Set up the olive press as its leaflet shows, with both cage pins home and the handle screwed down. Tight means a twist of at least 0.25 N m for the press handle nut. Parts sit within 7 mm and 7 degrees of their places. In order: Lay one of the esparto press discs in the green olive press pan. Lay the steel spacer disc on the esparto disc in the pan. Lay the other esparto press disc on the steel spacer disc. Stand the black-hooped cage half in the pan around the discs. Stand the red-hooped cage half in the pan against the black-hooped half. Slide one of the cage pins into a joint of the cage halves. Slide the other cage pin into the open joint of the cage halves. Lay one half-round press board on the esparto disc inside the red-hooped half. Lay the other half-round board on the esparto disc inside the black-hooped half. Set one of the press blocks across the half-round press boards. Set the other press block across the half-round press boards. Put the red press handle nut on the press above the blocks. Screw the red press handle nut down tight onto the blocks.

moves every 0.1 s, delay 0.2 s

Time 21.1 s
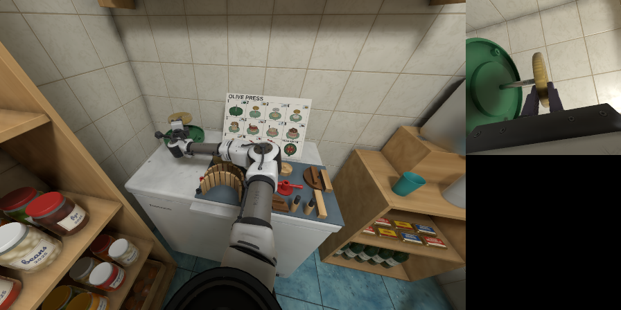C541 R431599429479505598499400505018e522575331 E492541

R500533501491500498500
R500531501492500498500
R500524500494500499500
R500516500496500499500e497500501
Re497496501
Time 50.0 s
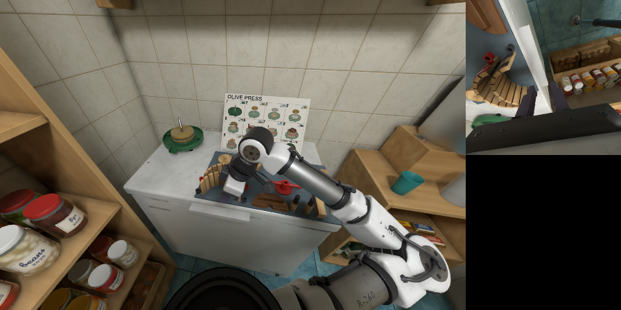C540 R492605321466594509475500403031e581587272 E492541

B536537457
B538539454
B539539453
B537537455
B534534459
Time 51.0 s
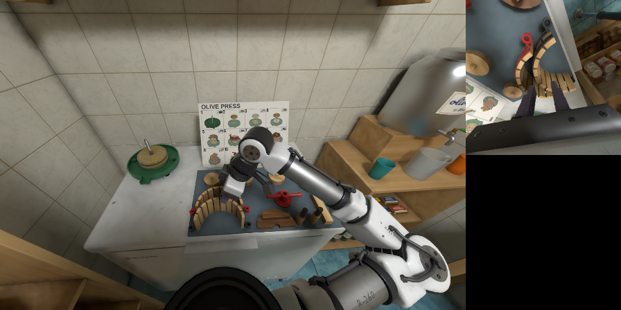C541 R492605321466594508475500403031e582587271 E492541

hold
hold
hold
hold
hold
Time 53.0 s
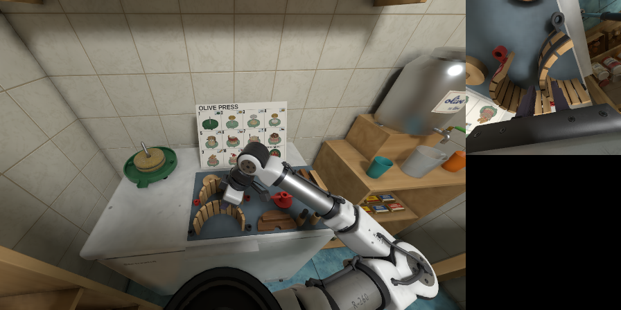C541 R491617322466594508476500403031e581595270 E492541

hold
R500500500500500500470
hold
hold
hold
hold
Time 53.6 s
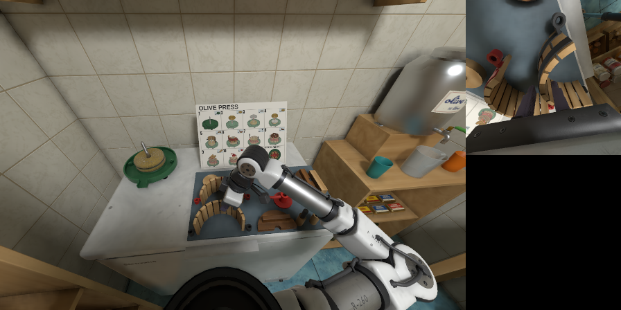C541 R491619322466594508476500403030e581596269 E492541

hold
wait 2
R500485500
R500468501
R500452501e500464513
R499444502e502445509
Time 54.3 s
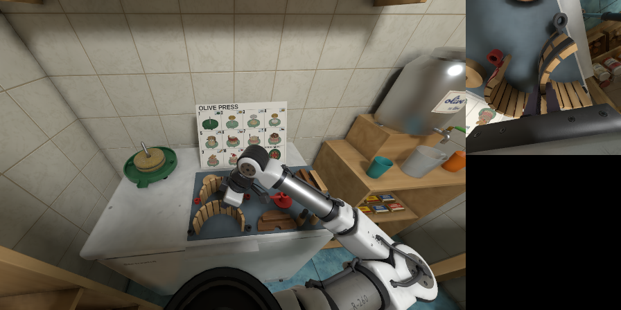C541 R491615322466594508476500403011e581592271 E492541

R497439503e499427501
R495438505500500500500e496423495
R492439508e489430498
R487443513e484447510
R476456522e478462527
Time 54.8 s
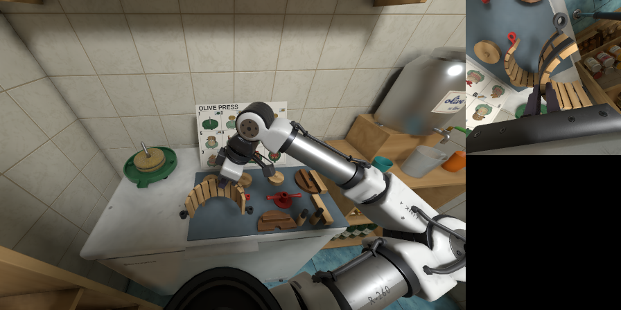C541 R490589323467594508476500403011e581566272 E492541

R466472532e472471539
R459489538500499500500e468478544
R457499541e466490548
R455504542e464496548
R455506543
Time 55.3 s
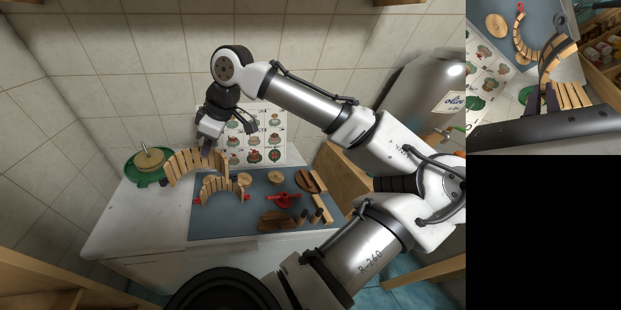C541 R475570338467594507477500403011e565545291 E492541

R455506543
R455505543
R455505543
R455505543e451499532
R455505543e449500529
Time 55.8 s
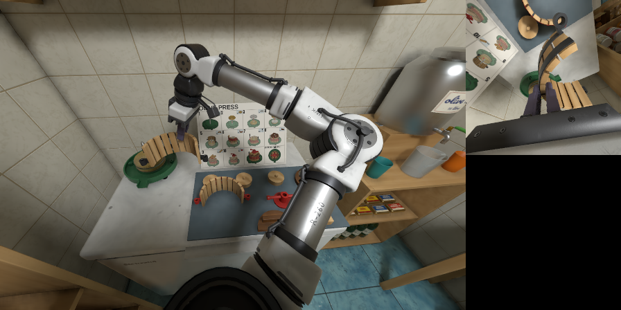C541 R454572357467594507477499403011e548543309 E492541

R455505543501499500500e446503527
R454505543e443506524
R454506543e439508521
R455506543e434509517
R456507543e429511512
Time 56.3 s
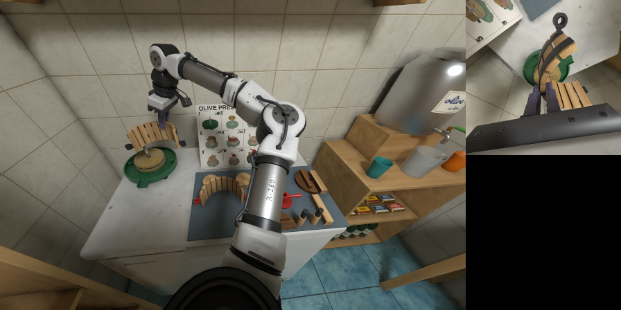C541 R429574381467594507479499402011e514544326 E492541

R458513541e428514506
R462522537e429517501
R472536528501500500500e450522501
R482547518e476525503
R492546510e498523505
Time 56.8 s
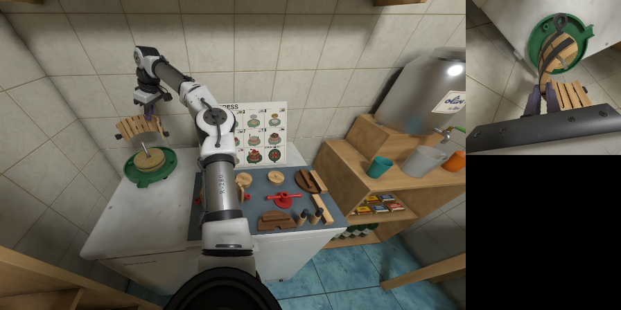C541 R409579399467594506479499402011e485549329 E492541

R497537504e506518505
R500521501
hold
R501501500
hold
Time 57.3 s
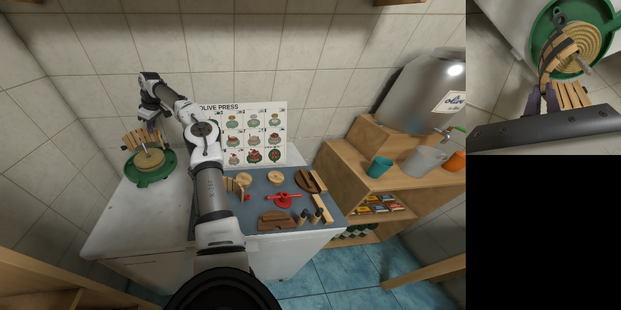C541 R404597404467594507479500402011e480559331 E492541

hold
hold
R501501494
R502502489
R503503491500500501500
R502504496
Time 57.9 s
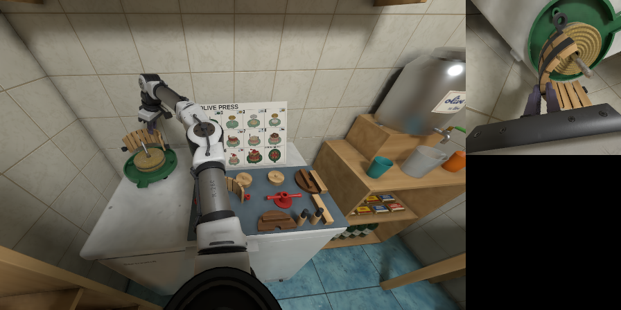C541 R404598402467594508479500402011e484559332 E492541

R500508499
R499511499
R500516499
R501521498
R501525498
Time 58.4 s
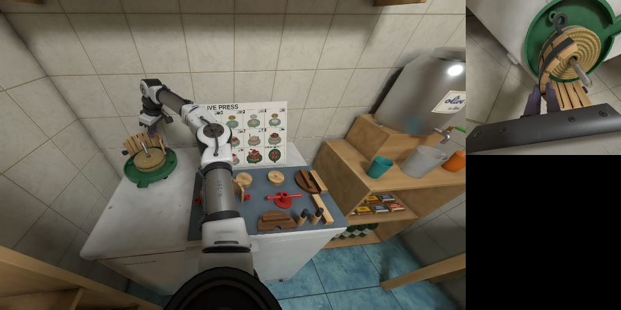C541 R405602401466594507478500402011e487561332 E492541

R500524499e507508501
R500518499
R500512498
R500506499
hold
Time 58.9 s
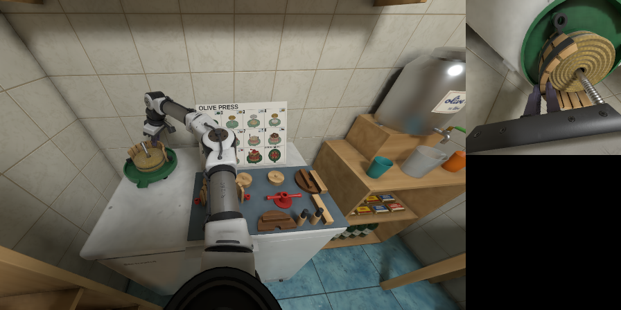C541 R405613400466594507479500402011e490566333 E492541

R500501500
hold
R500502500500500500517
hold
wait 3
R500499500
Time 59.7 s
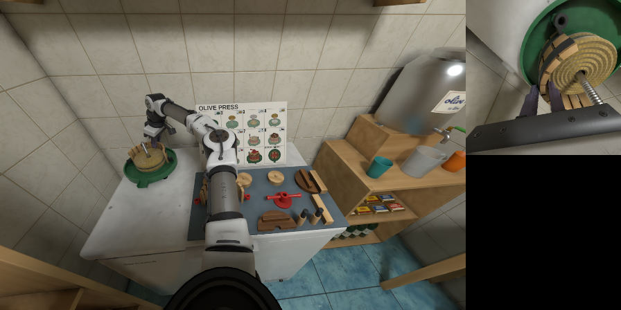C541 R405614400466594507479500402028e490566333 E492541

hold
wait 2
R500486500
R502472499
R511465491500499498500
R524470481500498496503
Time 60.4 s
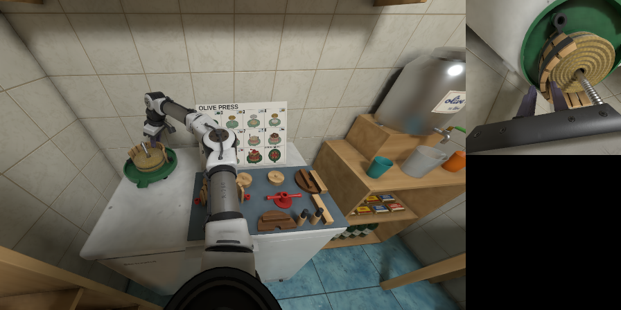C541 R405609400466594507479500402028e490564333 E492541

R538481470500497495500e548479495
R546492463500496495500e558482492
R551501460499495494500e559486489
R550504459499494493500e554489486
R550505459499494493500e551490483
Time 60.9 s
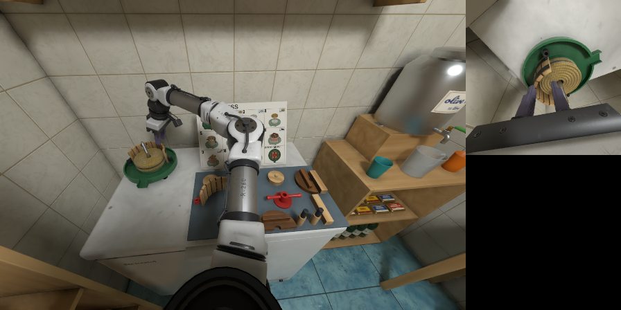C541 R421600387472596507483502401031e507556331 E492541

R550506458499495493500e549491480
R551506459498495494500e547493478
R551506459498495494500
R550506459498495493500
R550506459499495493500
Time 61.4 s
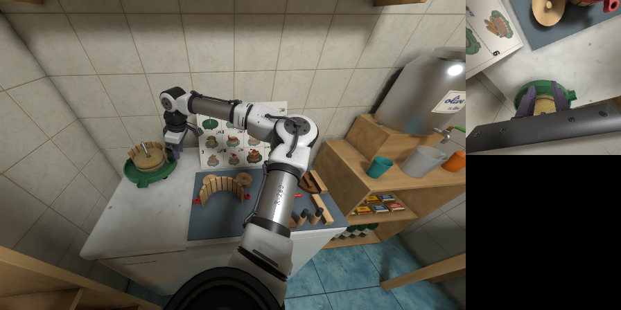C541 R448602365483599504494503400031e538550319 E492541

R550506459498494493500e540494468
R550506459498494494500e539494465
R549505460498495494500
R546505462498495494500
R538505469498496495500
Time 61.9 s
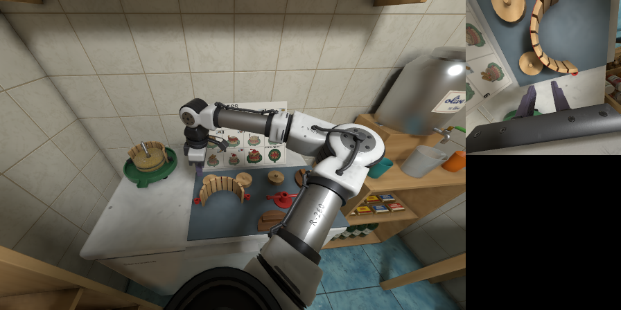C541 R471605346493600502502502400031e554548306 E492541

R529504476498497496500
R516502486
hold
hold
hold
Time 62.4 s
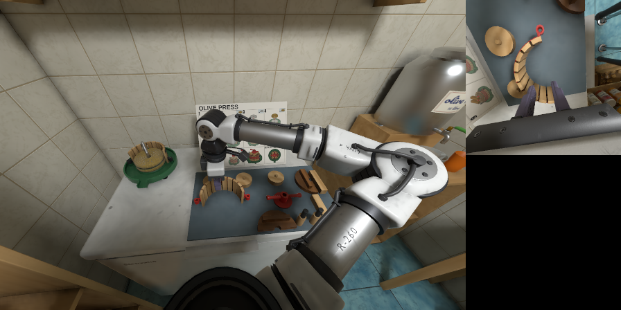C541 R486607334499600500507500400031e566548292 E492541

R501500500
hold
hold
hold
R501500517500499500500
R503499532e492501512
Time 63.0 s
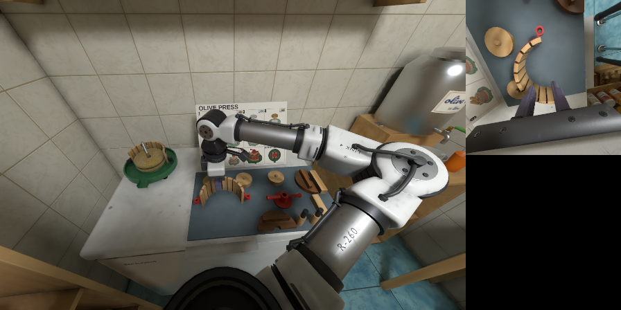C541 R486607334500600500507500400031e566548292 E492541

R504500537
R503500530
R502500518501499499500
R501500507
hold
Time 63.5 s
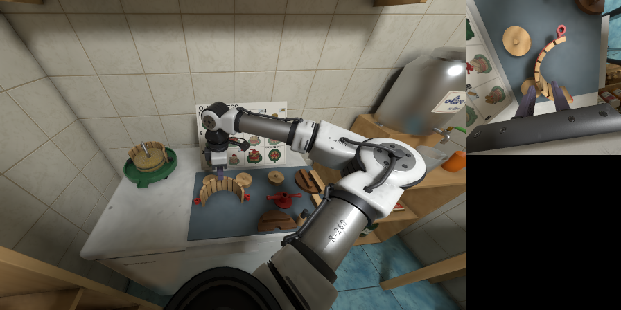C541 R487607346499600499508499400031e563550297 E492541

hold
hold
R499510500500500501500
R499520500
R499526500
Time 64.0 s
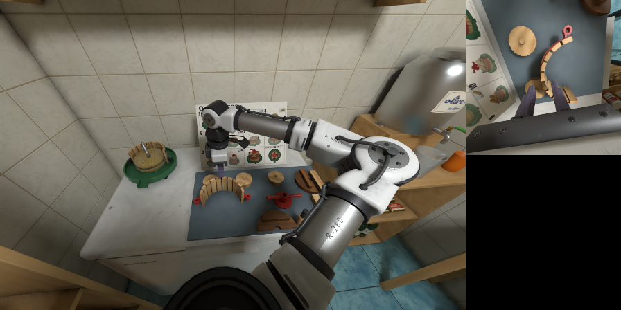C541 R487607348500600500509500400031e562550298 E492541

R499524501
R500519500e501505501
R500513500
R501506500
R500502500
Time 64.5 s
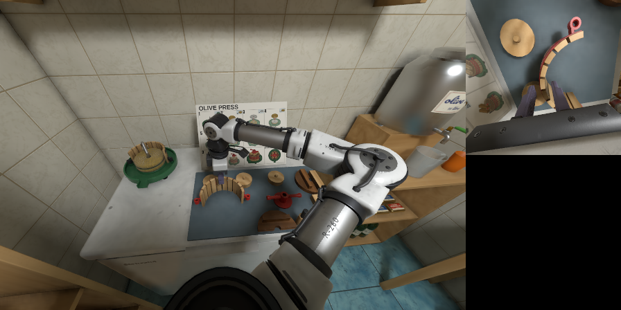C541 R487618348500600500509500400031e563555299 E492541

hold
R500500500500501500469
hold
hold
hold
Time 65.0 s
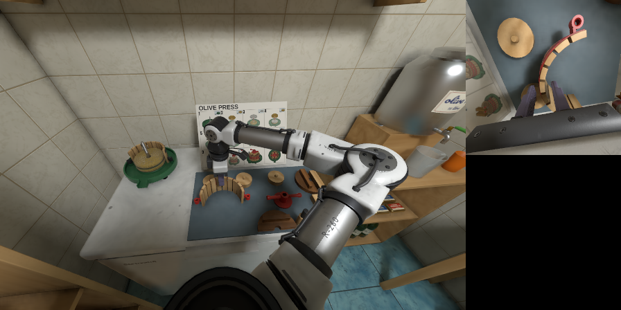C541 R487619348500600500508500400031e563555299 E492541

hold
hold
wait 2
R498485500500498500500
R495470499500494500500
R484461495500482500500
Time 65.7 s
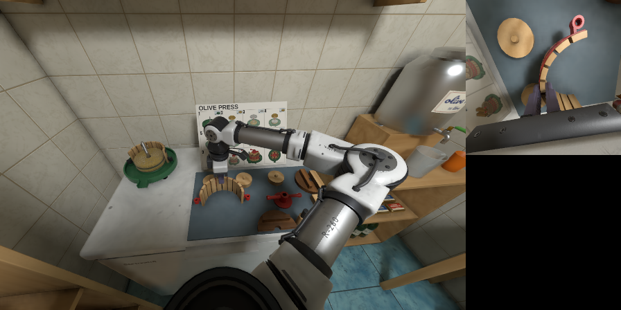C541 R487618348500600500509500400011e563554299 E492541

R472461492500469500500
R464469490500460500500e479493519
R461478489500456500500e477497522
R460485490500455500500e474502525
R459487491500455500500e470504527
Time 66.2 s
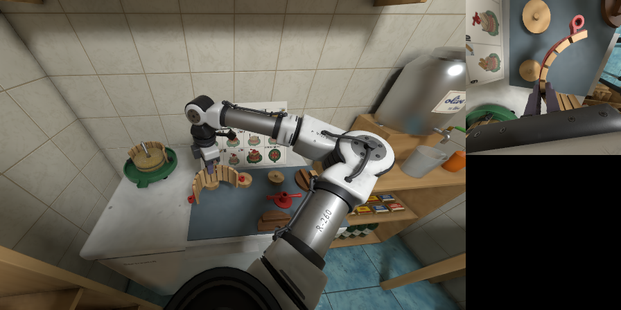C541 R473601344500600501559501419011e555550306 E492541

R459488494500455500500e469505526
R459488497500455500500e465505526
R459488500500455500500e463506525
R458488503500455500500e461504523
R458488506500454500500e459504521
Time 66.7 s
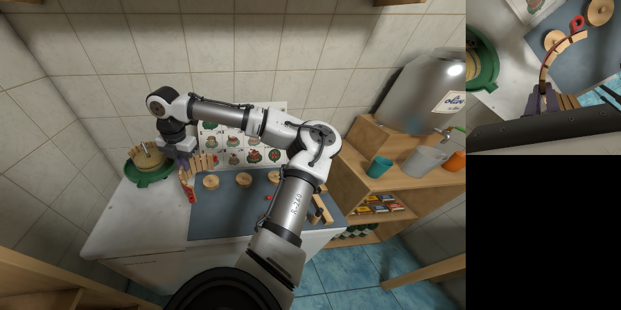C541 R454595342500600500598500478011e543552317 E492541

R458488508500454500500e457504519
R458488511500455500500e455502516
R458488515500455500500e456491510
R457488518501455500500e455489507
R457488520501455500500e453493506
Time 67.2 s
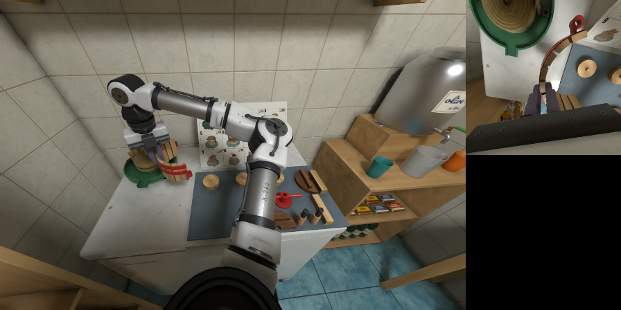C541 R431589347500600499578501562011e517553328 E492541

R456492522501455500500e450502506
R457498524501455500500e451505504
R461513522501459500500e458511503
R468525518501466500500e469515502
R480531512501479500500e482518503
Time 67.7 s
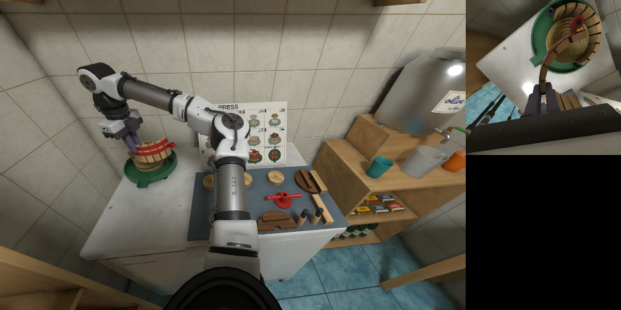C541 R411586357500600499518501598011e496553331 E492541

R491529506500490501500e496515503
R498518502e503509502
hold
R500499500501500500500
hold
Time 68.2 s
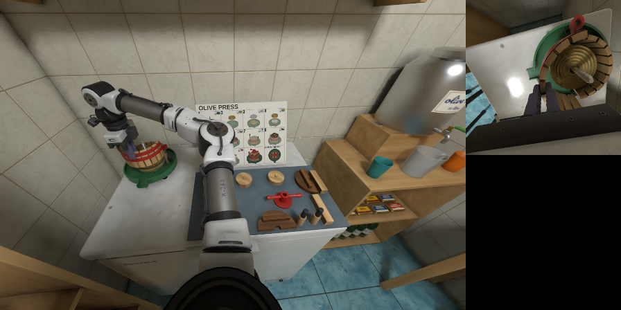C541 R404598361499600499492500600011e488559332 E492541

hold
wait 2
R501503504
R501507507500499499500
R501510506
R500512503
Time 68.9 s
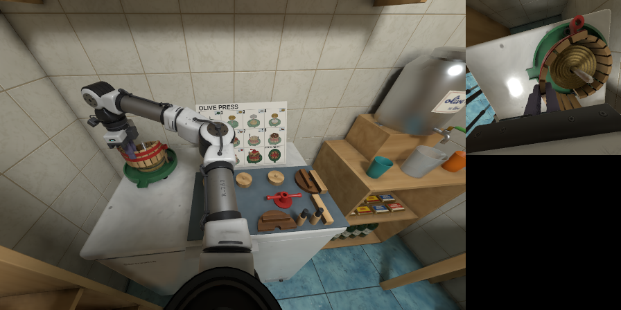C541 R404599362499600500491500600011e487560332 E492541

R500517501
R500522501
R500524501
R500523502
R500518502e502507501
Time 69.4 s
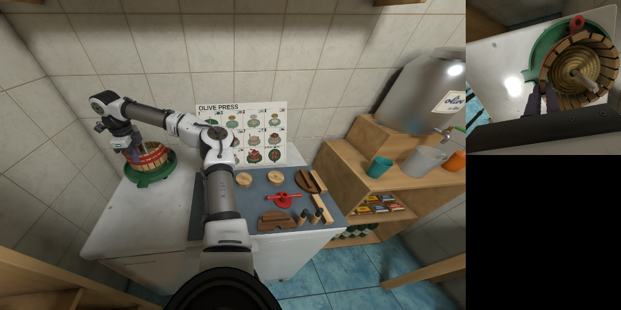C541 R404606363500600500491500600011e488564333 E492541

R500513501e503503500
hold
R500502500
hold
hold
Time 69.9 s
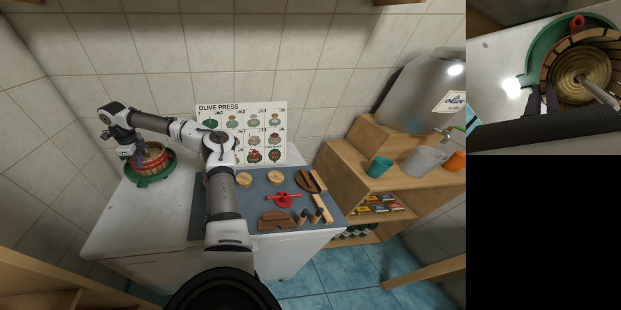C541 R404614364500600500491500600011e489567334 E492541

R500503500500500500517
hold
hold
hold
hold
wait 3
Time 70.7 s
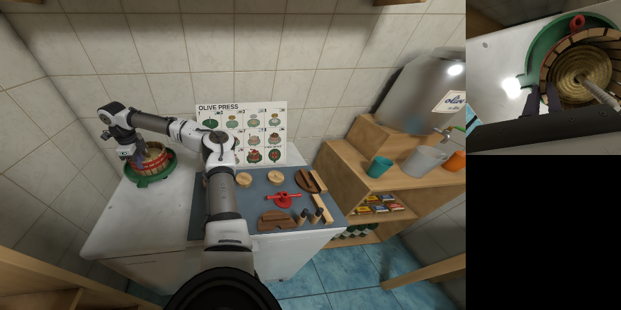C541 R404614364500600500491500600028e489567334 E492541

R500499500
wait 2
R500485500
R503471500500502500500
R515464495501509499500
R531469490501518498508e528481498
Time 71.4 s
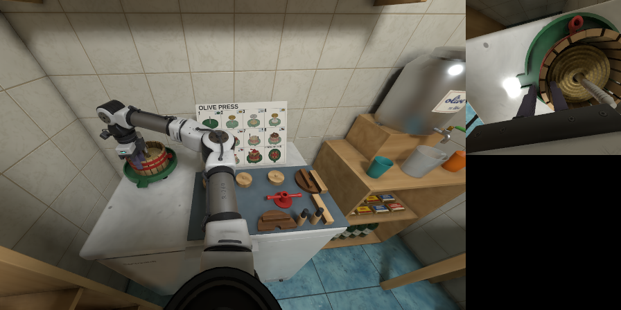C541 R404611364500600500491500600028e488567333 E492541

R547480485501527497500e543485498
R557490482501533497500e556480493
R563499479501537496500e560477488
R564502479501537496500e559477483
R564504478502537496500e557485481
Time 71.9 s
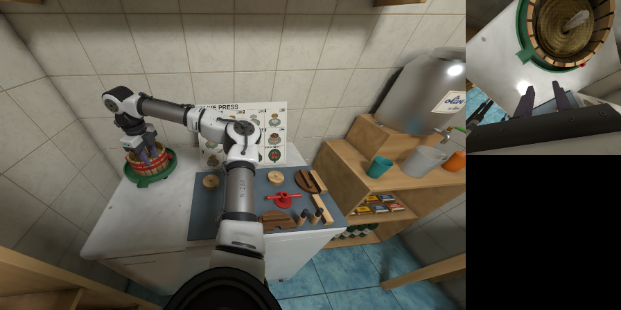C541 R424600357504600502531497595036e504558332 E492541

R563504479503537496500e555488478
R563503479503537496500e553488474
R563504479503537496500e552494472
R564504479504537496500e552497468
R564504479505537496500e550495463
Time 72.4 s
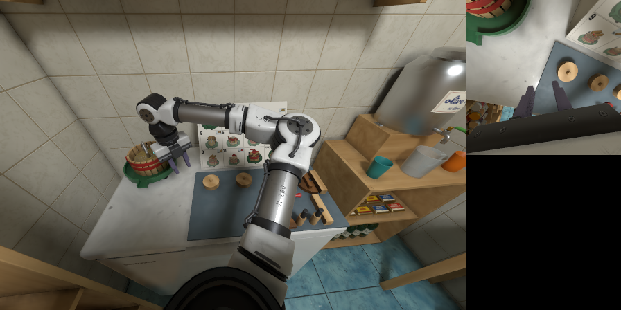C541 R456601347511599502582489557036e533549321 E492541

R564504478505537496500e547491457
R563504478506537497500e545490452
R563503479507537497500e542491448
R563503479507536496500e538492445
R563504479507536496500e533493442
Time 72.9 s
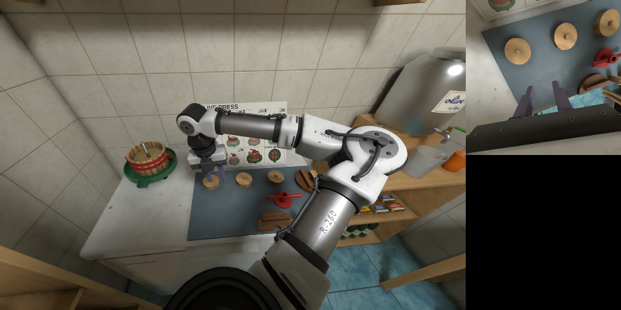C541 R488603336518598502598482495036e558546301 E492541

R562504479508536496500e530494439
R562503479509536497500e525496437
R562503479509535497500e520498436
R562503480510535496500e515500436
R562503480510535496500e510502438
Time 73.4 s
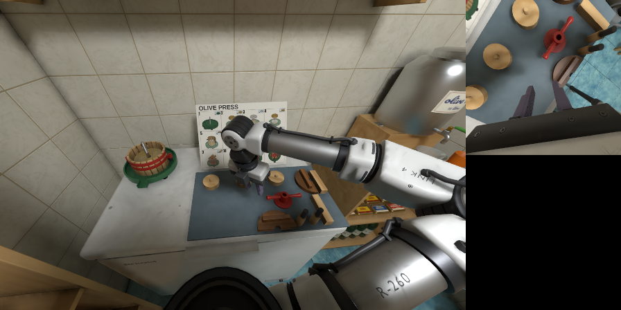C541 R523605324526597503570483430036e576543264 E492541

R561503480510534497500e506503439
R558503480510532497500e502504444
R549503483509527497500e499504454
R538502487508521497500
R522501493505512498500
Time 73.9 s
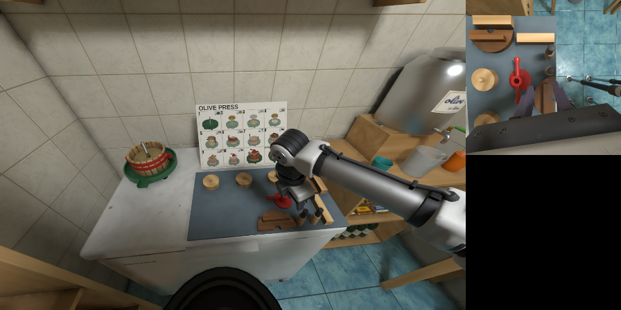C541 R552607314532595503519496402036e579545235 E492541

hold
hold
hold
hold
hold
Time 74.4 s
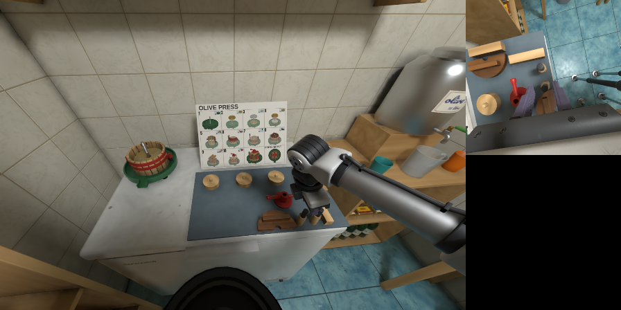C541 R558607312534594503509500400036e579546229 E492541

hold
R500500501
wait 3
R500508500
R500517500
R500524500
